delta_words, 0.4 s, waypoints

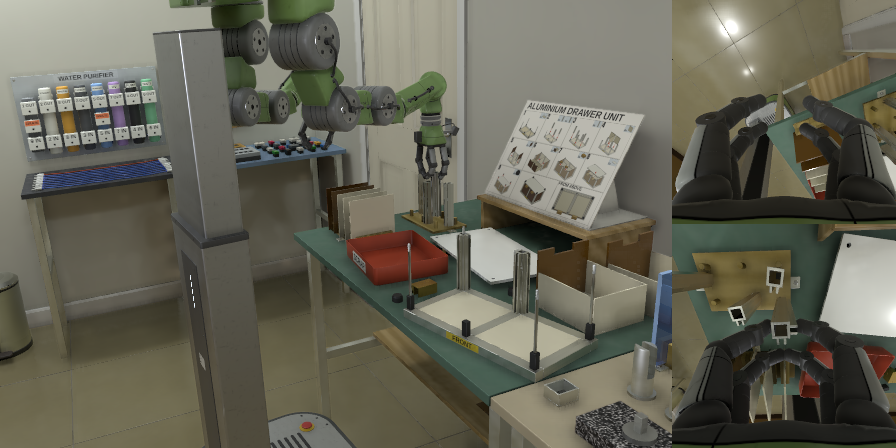R 256 442 1805, 0 100 0, 39 0 -92, 21, tips 18 -18 146, 18 19 146, -18 6 142, -18 -6 142. L -84 382 2074, 0 100 0, 100 0 -8, 40, tips 18 28 147, 18 -28 147, -18 -28 147, -18 27 146. Base. Camera 621, -2 30 95, 100 6 0

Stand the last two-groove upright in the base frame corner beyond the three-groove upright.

R right 51 up 45 near 40 cw 6 close 15t500512495i500481493m500495498r500505498 L right 0 tipaway 0 close 1t500500500i500500500m500500500r500500500 B500500500
